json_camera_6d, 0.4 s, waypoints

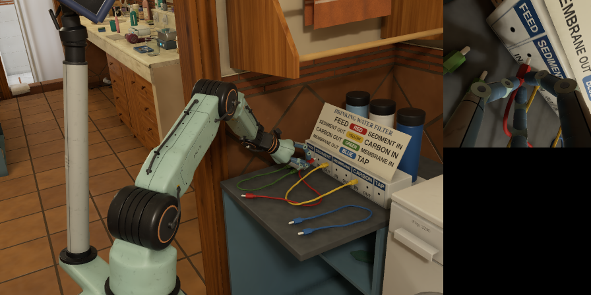R 299 52 1586, 79 37 48, 55 -11 -83, 10, tips 0 -5 146, 17 10 146, -8 11 148. Base. Camera 1487, -7 -91 -41
{"arm": {"position": [0.299, 0.052, 1.586], "rotation": [0.259, -0.921, 0.290, 0.551, -0.106, -0.828], "gripper": 0.010, "thumb": [0.000, -0.005, 0.146], "index": [0.017, 0.010, 0.146], "middle": [-0.008, 0.011, 0.148]}, "base": [0.000, 0.000, 0.000]}

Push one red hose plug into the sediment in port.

{"arm": {"position": [0.307, 0.056, 1.590], "rotation": [0.259, -0.921, 0.290, 0.551, -0.106, -0.828], "gripper": 0.000, "thumb": [0.000, 0.005, 0.140], "index": [0.017, 0.010, 0.146], "middle": [0.000, -0.003, 0.141]}, "base": [0.000, 0.000, 0.000]}
